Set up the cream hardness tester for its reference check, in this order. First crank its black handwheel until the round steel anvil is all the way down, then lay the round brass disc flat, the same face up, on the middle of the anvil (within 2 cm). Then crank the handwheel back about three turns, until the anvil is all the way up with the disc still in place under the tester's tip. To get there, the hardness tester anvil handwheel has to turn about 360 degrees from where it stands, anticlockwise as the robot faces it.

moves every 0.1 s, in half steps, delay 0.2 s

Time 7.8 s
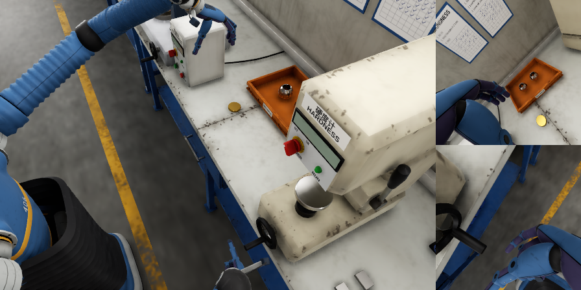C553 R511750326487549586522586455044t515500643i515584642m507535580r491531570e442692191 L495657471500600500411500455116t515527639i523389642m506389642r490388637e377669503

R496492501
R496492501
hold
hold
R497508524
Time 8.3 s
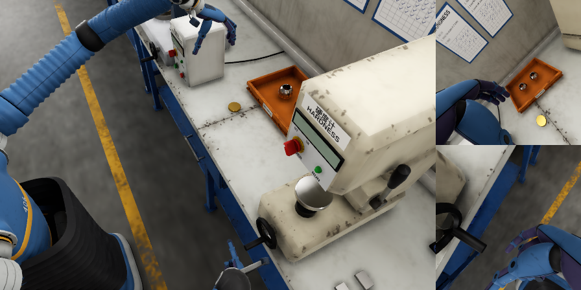C553 R511750326487549586522586455044t515500643i515584642m507535580r491531570e441692191 L495657471500600500411500455116t515527639i523389642m506389642r490388637e377669503

R496520549
R496530570
R501532573
R514522563 L496496501
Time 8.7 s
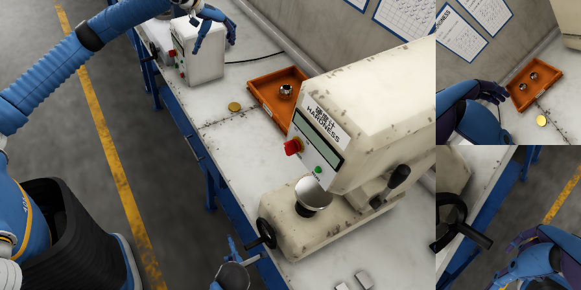C553 R511753333487549586522586455044t515500643i515584642m507535580r491531570e445691194 L495657471500600500411500455116t515527639i523389642m506389642r490388637e377669503

R529512549e547492552
R540502535e539490545
R544496528e537492545
R543494523e529496536
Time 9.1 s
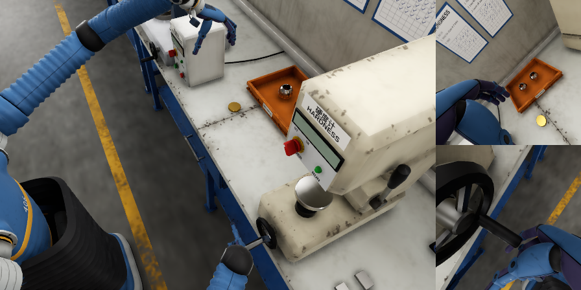C553 R516758346487549586522586455044t515500643i515584642m507535580r491531570e456690206 L495657471500600500411500455116t515527639i523389642m506389642r490388637e377668503

R537498517e524502530 L498502501
R531482493e511496514
R523480465e494500492
R526464449e484502478
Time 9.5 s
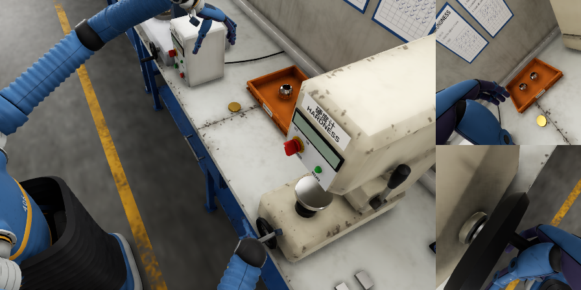C553 R524757349487549586522586455044t515500643i515584642m507535580r491531570e460689210 L495657471500600500411500455116t515527639i523389642m506389642r490388637e376668503

R526446447m500500499e482496478
R520436454e486492483
R511420472e494484494
R498412499m500500499r501499497e501482504 L495496503
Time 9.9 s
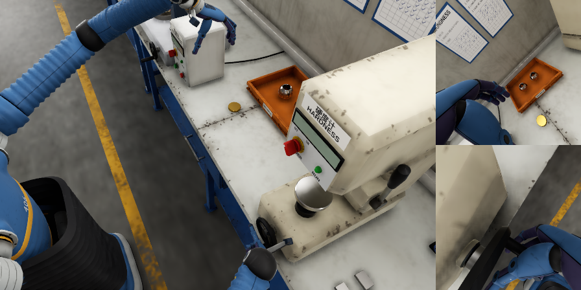C553 R529751339487548587522587455044t516500643i515584642m507535581r491532573e457689207 L495657471500600500411500455116t515527639i523389642m506389642r490388637e376668503

R483416528r501498496e514478517
R473442555e524478532
R467470569r500498497e530482538 L499502504
R465494575e533488543
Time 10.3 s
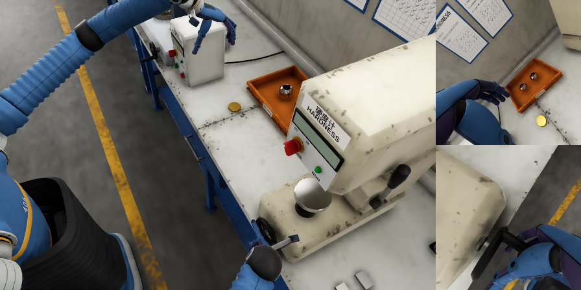C553 R529736339487547587523587456044t516500643i515584642m507535580r492532571e455686204 L494657471500600500411500455116t515527639i523389642m506389642r490388637e376668503

R463506574m500499500e534490546
R460530576e536498546 L496496499
R459552580r500500501e534508546
R470560558r500501502e525514535
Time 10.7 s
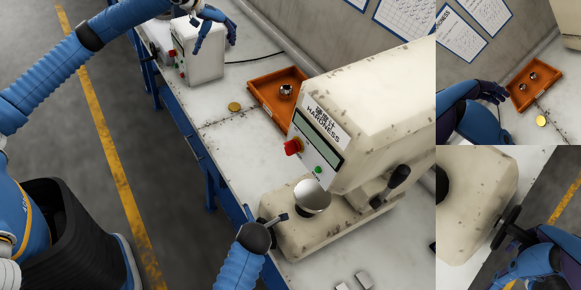C553 R523735352487550586523586453044t516500643i515584642m506534581r492531569e460682211 L495657470500600500411500455116t515527639i523389642m506389642r490388637e377669503

R479564535
R489570509t499499500
R503574484t499499500 L496498499
R520558456
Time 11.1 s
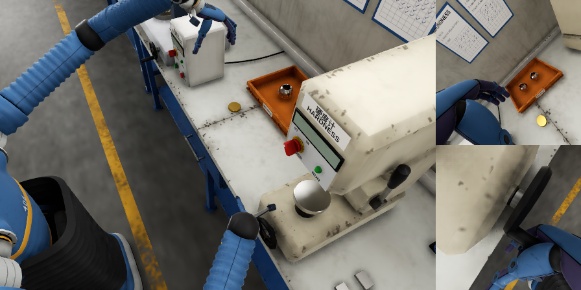C553 R518747363487549586523586454045t515499643i515584642m506534581r491531571e465683218 L494657471500600500411500455116t515527639i523389642m506389642r490388637e376668503

R529532438t500501500
R528508435504500501500e477512466 L496494499
R527490439t500502500e480504471
R521484452t500501500r500501498e487502481 L493496502
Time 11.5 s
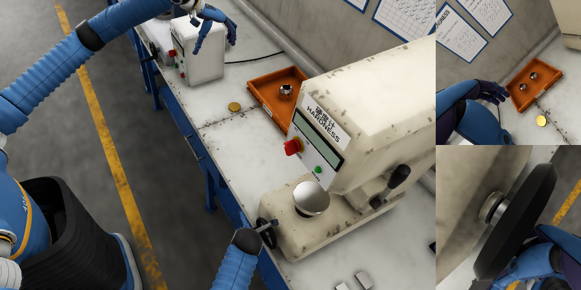C553 R522758354487549586523586454046t515498642i515584642m506534581r492531573e463688215 L495657471500600500411500455116t515527639i523389642m506389642r490388637e377668503

R512490466m500501499
R507488483m500501499
hold
Rm500501498r500499498
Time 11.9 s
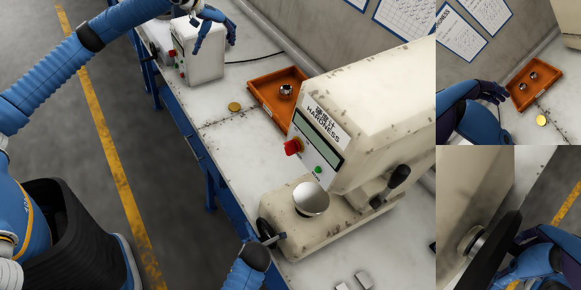C553 R526756346487549586522586455045t515499643i515584642m506534581r491532572e460689209 L495658471500600500411500455116t515527639i523389642m506389642r490388637e377669503

Rr500499497
hold
Lm500501500
Li498500500m499515500r500510501
Rr500499496 Li495500500m498550484r499546493
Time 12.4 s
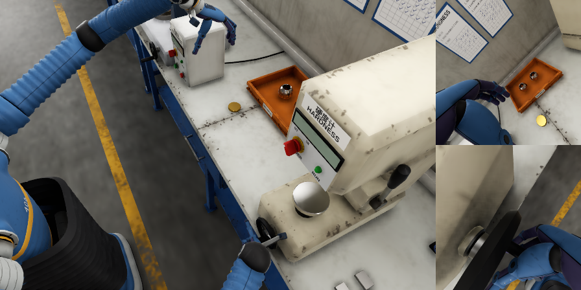C553 R526756346487548587522587455045t515499643i515584642m506534581r491532572e459689209 L495657471500600500411500455116t515527639i523389642m506389642r490388637e377669503

Li493500500m500570453r500570467
Lm502553447r502562441
Li497500500r502531448
Lr502508473
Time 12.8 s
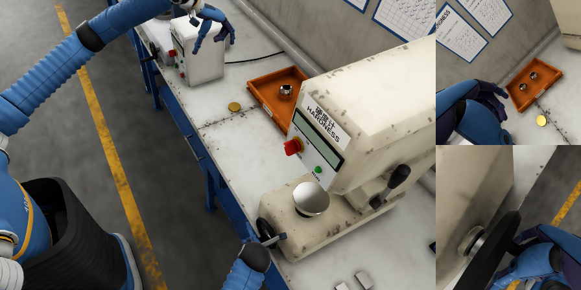C553 R526756346488548587522587455045t515499643i515584642m506534581r491531571e459689209 L495657471500600500411500455090t515527639i517389642m505455609r489452616e377669503

Lm500501492r501501492
Lr500499494
Rm501501499 L498510506499498498500t500496501i500504500r500499495
L502532513493496496500t500493502i500507500
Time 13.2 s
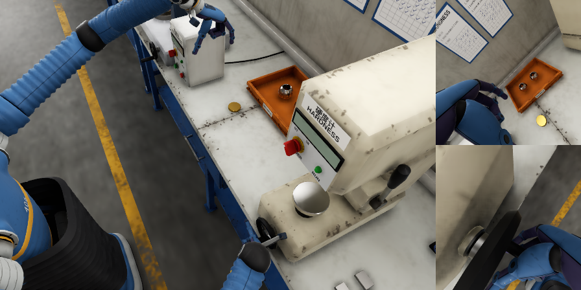C553 R526756346488548587522587455045t515499643i515584642m506534580r491531571e459689209 L495657471500600500411500455085t515527639i515389642m506466583r491469575e377669503

L507558525490494493500t500490502i500510500e485546521
L512578535486494490500t500489502i500510500
Rm500501499 L513590539483492487500t500491503i500510500
R501496490 L513600539481490488500t500490501i500510500
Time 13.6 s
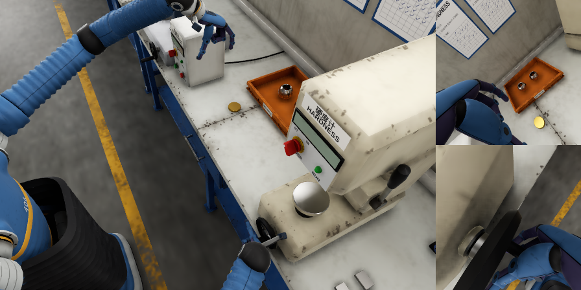C553 R526756346488548587522587455045t515499643i515584642m507534580r491531571e459689209 L496666474503600495412501452072t515519641i515398642m506466581r491468571e375674506

Rm499501499 L516596538481490488500t500492500i500505500
L516592538483490487500i500505500e475572520
Rr500500497 L514594538483492487500t500501498i500504500e471572519
L513594539483492487500t500499497e473574515
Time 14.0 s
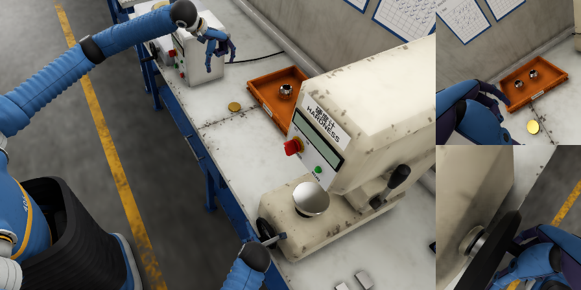C553 R526756346488548587522587455045t515499643i515584642m507535580r491531571e459688209 L501686481513598483416501446054t515506643i515409642m506466581r491468571e369690511

Rr500501497 L516596538483490487500t500496498e474574511
L514596538483490487500t500499500e472574508
L514596536483490487500t500496501i500505500m500500499r500500499e475572505
Rm501500500 L514594538483490487500t500499500i500501500r500501500e477570501
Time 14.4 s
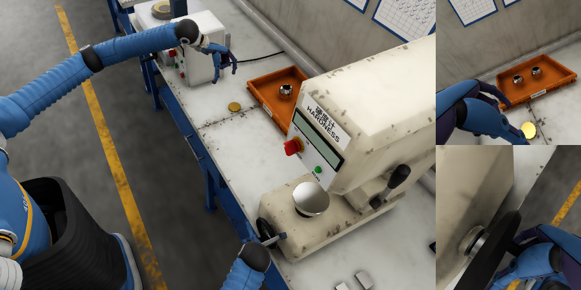C553 R526756346488548587522587455045t515499643i515584642m506535580r491532570e459688209 L505707489523593472420502440051t515506642i515412642m506466581r491468571e363704515

Rr500500498 L514596538483490488500i500499500r500501500e480568498
L514594538483492488500r500500501e480566496
L514584531485492489500e485558495
Rm499500500 L510562524488494490500
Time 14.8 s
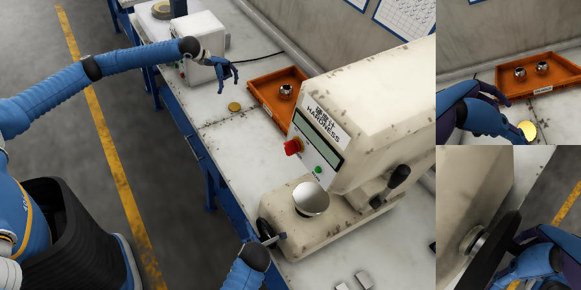C553 R526756346488548587522587455045t515499643i515584642m507535580r491532570e459688209 L509727496533587463424501435049t515504642i515413642m506466580r491469570e357718516

L506536514494496494500
L500512506
hold
Rr499500498
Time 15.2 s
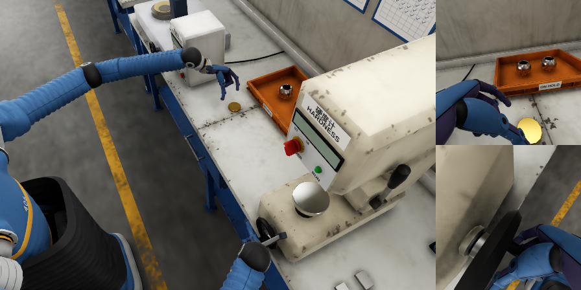C553 R526756346488548587522586455045t515499643i515584642m506534580r491532570e459688209 L512739501538582458426500432050t515504642i515413642m506466580r491469571e354727516

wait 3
Rr501500499
L497492497
hold
Rm501500500r500500498
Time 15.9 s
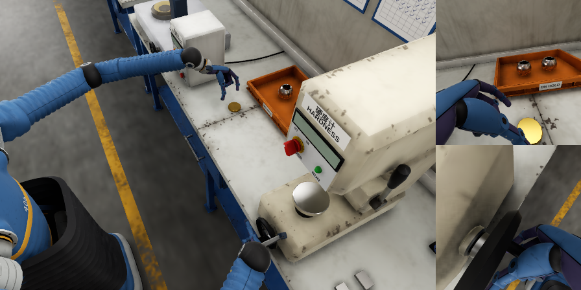C553 R526756346488548587522587455045t515499643i515584642m506534580r491532571e459688209 L511739501539582458427500432050t515504642i515413642m506466580r491469571e353727516

hold
hold
L507518490
L516540482
Rr500500497 L520558475
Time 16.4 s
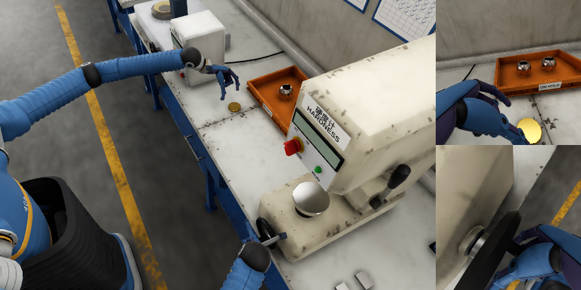C553 R526756346488548587522587455045t515499643i515584642m507534581r491531571e459688209 L511738500539582458427500432050t515504642i515413642m506466580r491469571e353727516

L518556476
Rm499500500 L512548483
L504534495e505514491
L501516498
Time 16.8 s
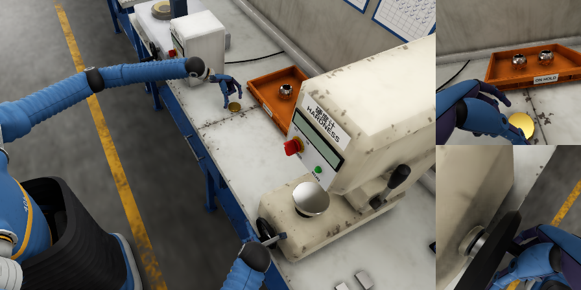C553 R526756346488548587522586455045t515499643i515584642m507534581r491531571e459688209 L515749496538582458426500432050t515504642i515413642m506466580r491469571e356732513

L498500499
hold
Lt500498500i500502500
Rr500501497 Lr500500499
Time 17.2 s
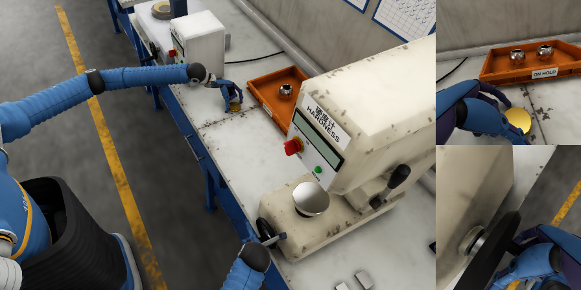C553 R526756346488548587522587455044t515499643i515584642m506534581r491531571e459688209 L516754495539582458427500432050t515504642i515413642m506466580r491469571e356734512

Rm501501499 Lt500494502i500507500m500500498r500500498
L498498499t500491502i500512499m500500496r500500496
Lt500490502i500513499r500500496
Rr500500498 Lt500490501i500510499m500500496r500500496
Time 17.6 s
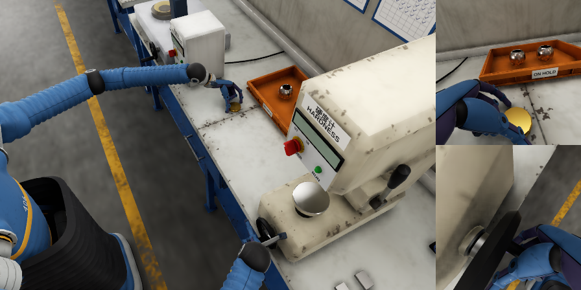C553 R526756346488548587522587455045t515499643i515584642m506534581r491532571e459688209 L516754495539582458427500432046t516501643i516414642m506466579r491469570e356734512

Lt499490501i500510499m500500496r500499496
L497498497t499490502i500510499m500500496r500499496
L490498493t499489502i500511499m501500496r500499497
L473498486m501500496r500499497
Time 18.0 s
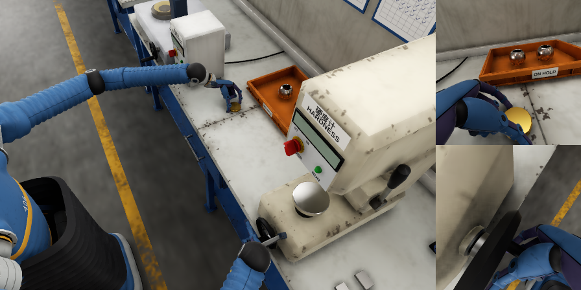C553 R526756346488548587522587455045t515499643i515584642m507535580r491532571e459688209 L516754495539582458427500432037t516496644i516421642m506465574r491468565e356734512

L454498478500504500500t499491501m500500496r500499497
Rm499500500 L438498471500506500500
L429498466498508499500m500499497r500499498e446506521
L423498464500508500500
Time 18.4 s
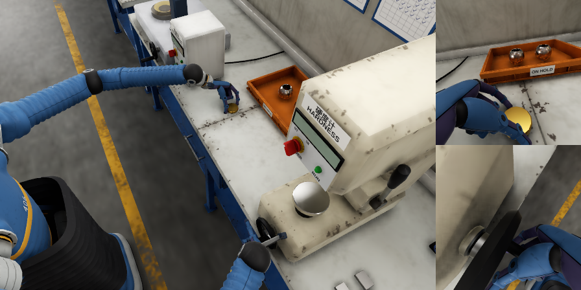C553 R526756346488548587522586455045t515499643i515584642m507535580r491532571e459688209 L511754493539582458426500433036t516494644i516420642m507465570r491467560e352735514

L422498462500508500500i500512498m500499498r499498499
L422498460499508502500
L424498462499508502500
Rm501500500 L424500462499510502500e443498514
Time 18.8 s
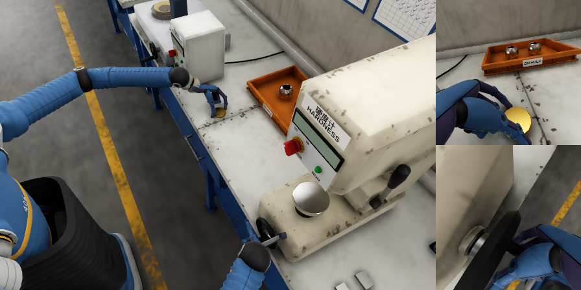C553 R526756346488548587522587455045t515499643i515584642m506534581r491532571e459688209 L497754486537582456423501436037t515494644i515420642m507464567r491465558e339736519

L426500463498508499500e443494514
L436500468498506499500
Rm500500499 L451500475499506502500t500493501i501510499m500499499
L472498483t500498501i500503500m500500499
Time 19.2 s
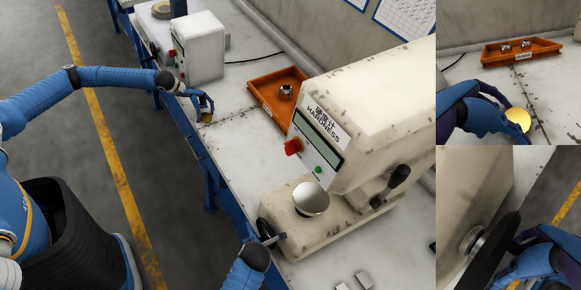C553 R526755346488548587522587455045t515499643i515584642m507534581r491532571e459688209 L481754478535582454420501440037t515494644i515420642m506464567r490464558e327735522

L486498490t500501500i499500500m500501500
Rr499500498 L493500496i499500500m500501501
L493500496t500501500i499500500
Lt500501500
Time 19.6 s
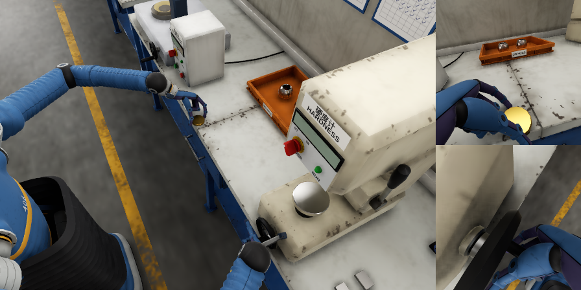C553 R526756346488548587522587455045t515499643i515584642m507534580r491532571e459688209 L475754474533582454418500442038t515495644i515419642m506464566r490464558e322735523

Rr500500498 Lt500503500i500499500
Lt500506499i500497500m500501504r500502503
Rr501500498 Lm500501507r500502506
Lt500504499i499497500m500501508r501502507
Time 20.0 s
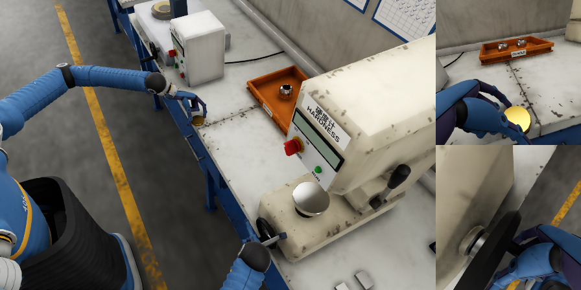C553 R526756346488548587522587455045t515499643i515584642m507534580r491532571e459688209 L474754474533582454418501443041t515496644i515416642m506464567r490464558e321735523

L499500498501496496500i499497500m500500508r501501507
L498504493507490490500i499497500m500500506r501502506
L497508491513486483500i499497500m500500504
L497510489515482479500r500501502
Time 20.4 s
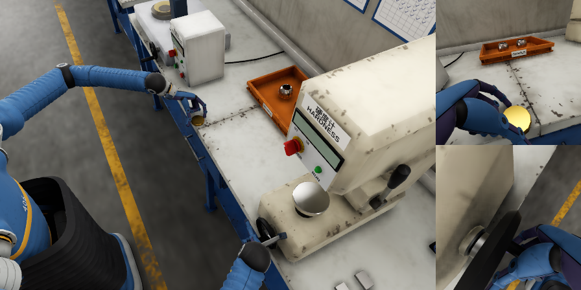C553 R526756346488548587522587455045t515499643i515584642m507534580r491532571e459688209 L474754474535582454419502442046t515502643i516415642m506466576r491467566e321735523

L499510489515482479500i499500500m500500501
L501508490512484481500t500494501i500508500m500500499r500500499
L502504494508488486500t500487503i501515499m500500496r500499497
Lt500479503i501524496r500500496
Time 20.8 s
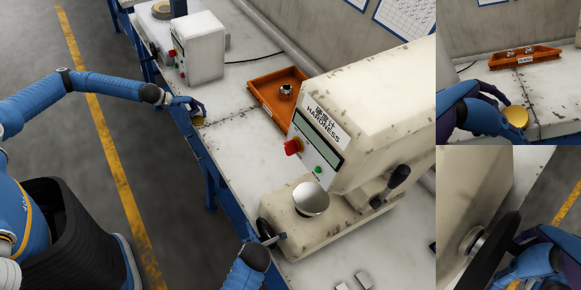C553 R526756346488548587522587455045t515499643i515584642m507534580r491532571e459688209 L474756473550580467427518434048t515502643i515413642m506466580r492469570e318741522

L502498501t500475503i501527495m500500496r500500496
Rm500501500 Lt500477502m500500496r500499496
Lt501476502i502529494m500500496r500499496
Lm500500496r500499497
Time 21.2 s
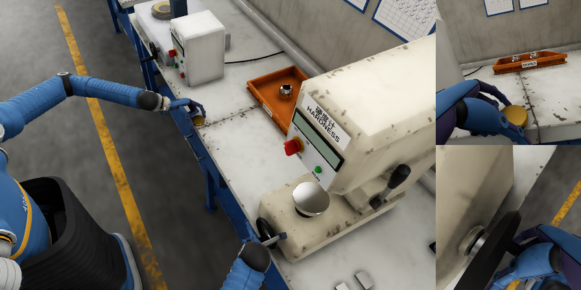C553 R526756346488548587522587455045t515499643i515584642m507534580r492532571e459688209 L475757472557578473432525431040t515496644i515416642m506465576r492468566e317745520

Lm500500496r500499497
Lm501500496r500499497
L499484498
Rr499500497 L497462497m500499497r499499498e511484505
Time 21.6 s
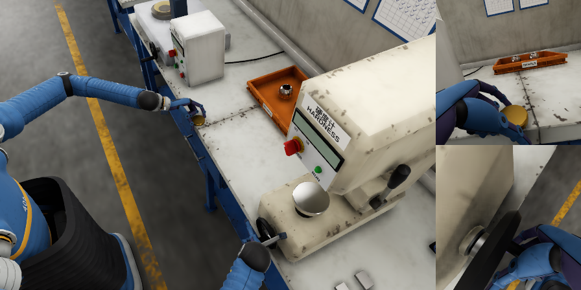C553 R526755346488548587522587455045t515499643i515584642m507535581r492532571e459688209 L475757473557578473432525431038t515494645i515417642m506465571r492467561e317745520

L495444496e512476508
Rm500500499 L492438498m500499498r500498499e510476507
L494452498e510484503
L496472499e508492500
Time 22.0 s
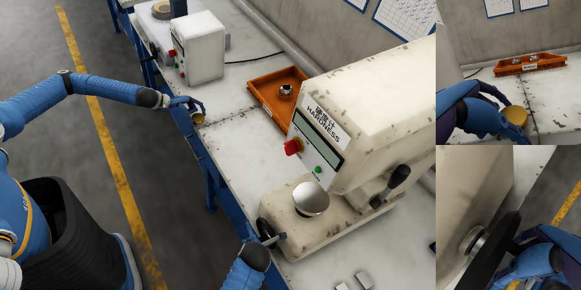C553 R526756346488548587522586455045t515499643i515584642m507535581r491531571e459688209 L475751472556578473432525431039t515494645i515417642m507464567r491466558e319742521

Rr501500498 Le506500500
hold
hold
L508478480500500500500
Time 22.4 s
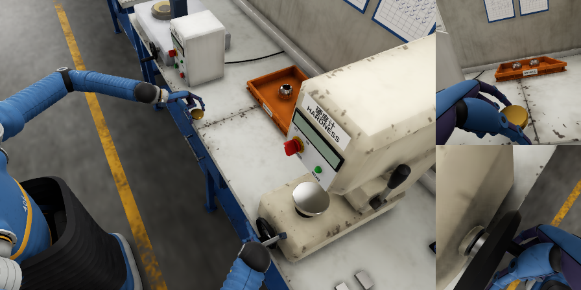C553 R526756346488548587522587455045t515499643i515584642m507534580r491532571e459688209 L474745472556578473432525431039t515494645i515417642m507464566r491464558e319740522

L522460456499498502500
L532442435497498503500e584496484
L538432422496500505500e598488480
L540426416496500505500e606484474
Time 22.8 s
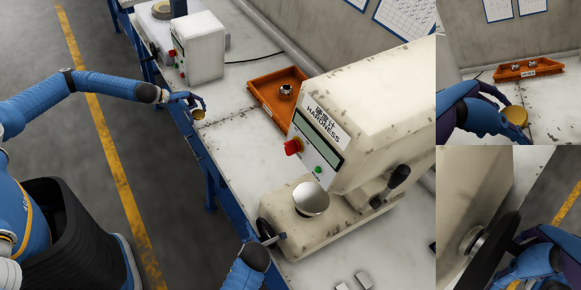C553 R526756346488548587522587455045t515499643i515584642m507534580r492532571e459688209 L476742468556578472432524431039t514494645i515417642m507464566r491464558e324740521

Rm499500500 L540426416496498505500e610482468
L541428418496498505500e609480466
L541428418496500505500e608476462
L539426418496500505500t502478501m500499499e605472458
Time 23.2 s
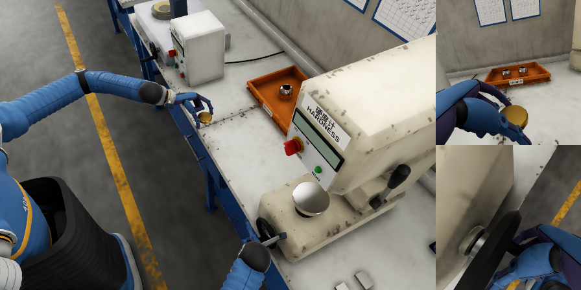C553 R526756346488548587522587455045t515499643i515584642m506534580r492532571e459688209 L485729451553579471432520429039t514494645i515417642m507464566r491464558e345737516

L539426418496498505500e602466454
Rm501501500r499501497 L543432419496498505500e599466449
L548436418495498503500e596464444
L550444419495500503500e593468440
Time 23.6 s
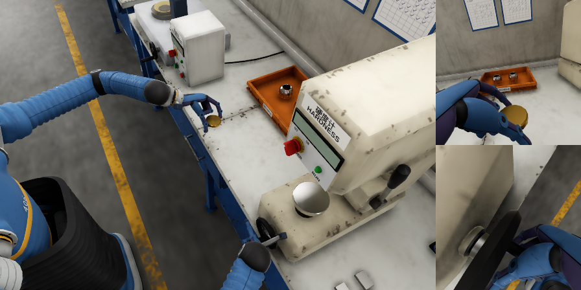C553 R526756346488548587522587455044t515499643i515584642m506534581r492531571e459688209 L494715434550581469432515428040t515494645i515416642m507463566r491464558e367730508

L554448418497500503500e591468435
Rr500500498 L558456419497498503500e586470430
L562462420498498501500e580470428
L565472424498500501500e572474428
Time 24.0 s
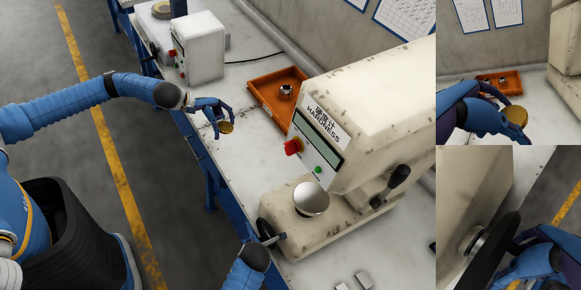C553 R526756346488548587522586455045t515499643i515584642m507534581r491532570e459688209 L505704417548581466432510428040t515494645i515416642m507463565r491464558e387723495

Rm500500499r501500498 L569480425498500501500e569478425
L570484427t502479502e566476422
L570492429498498501500e559482422
L571494432e556484419
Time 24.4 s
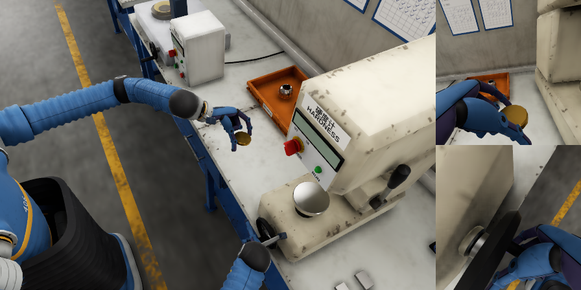C553 R526756346488548587522586455045t515499643i515584642m507534581r491532571e459688209 L519699400546582465432507427040t515494645i515416642m507463565r491464558e402716480

L573496432e552484418
L573498432500500500500e548482416
L572496434498500499500e548480412
L573498432498500499500e542462417
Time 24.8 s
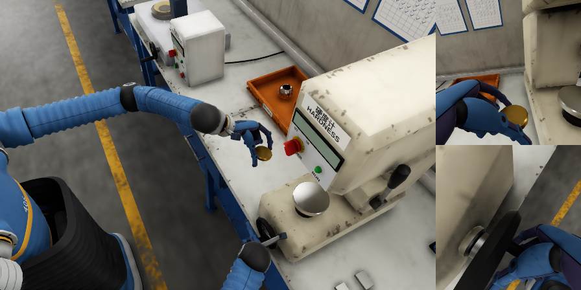C553 R526756346488548587522586455044t515499643i515584642m507534580r492532571e459688209 L535698385545582464432505427039t515493645i515416642m507463565r491464558e414711464

Rr499501498 L573498432498498499500e537428426
L571494432498498499500e530402430
L570496434e526402420
L569496437498500499500e524406407
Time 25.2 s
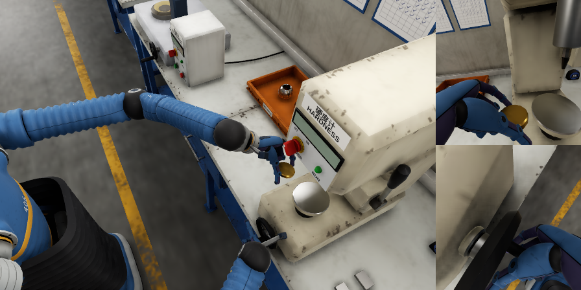C553 R526756346488548587522586455044t515499643i515584642m506534580r492532571e459688209 L551699370543582463432503427039t516493645i515416642m507463565r491464558e423702448

L563502444e519420403
Rm500501499 L542510465e514446427
L519520485498498499500t501485501i501522496e506474458
L504514501t500495500i500508499e504494480
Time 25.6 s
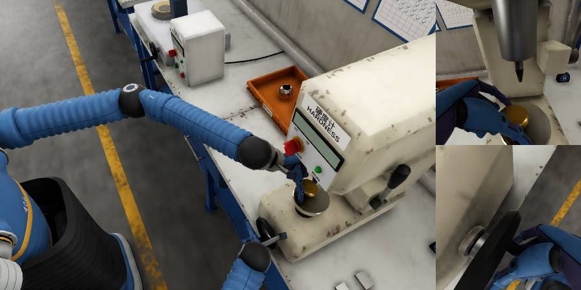C553 R526755346488548587522587455045t515499643i515584642m506534581r491532571e459688209 L566701356543582462432502427039t516493645i515416642m507463565r491464558e427682431

Lt500501500i500499500
Rr501500498
hold
Lt500503500i500499500m500501502r500501501
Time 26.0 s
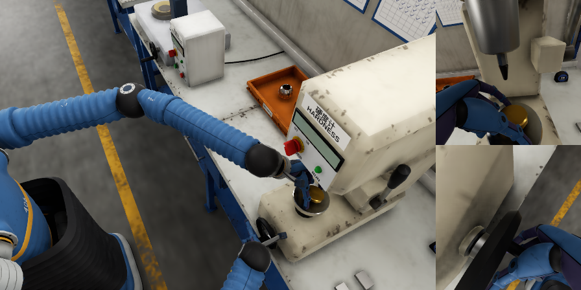C553 R526756346488548587522586455045t515499643i515584642m506535580r491532571e459688209 L569704354543582462433501426042t515495644i514414643m507463565r491464558e427677427

Rr500500497 Lt500507499i500496500m500501504r500502503
Lt500511497i500493500m500501507r500502506
Lt499512499i500492500m500501507r500502507
Rm501500500 Lt499511500i500495500m500501507r500501507
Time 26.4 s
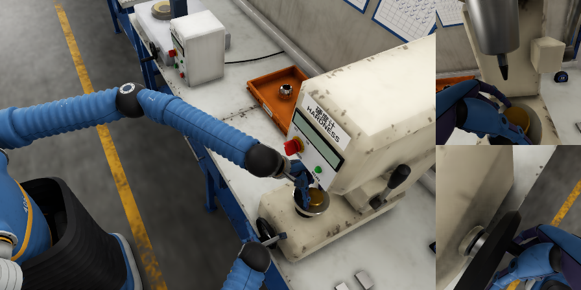C553 R526756346488548587522586455045t515499643i515584642m506535580r492532571e459688209 L569704354543582462433501426044t515498645i515413642m507464567r491465559e427677427

Lm500501507r500502506
Lt500503500
Rr499500497 Lm500500503r500501502
Rm499500500
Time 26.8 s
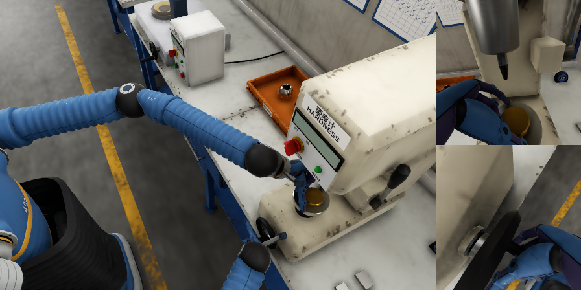C553 R526756346488548587522586455045t515499643i515584642m507534580r492532571e459688209 L569704354543582462433501426060t514511644i515406642m507465577r491468568e427677427

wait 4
L495496503t500501500
Rr501501498
L495496503
hold
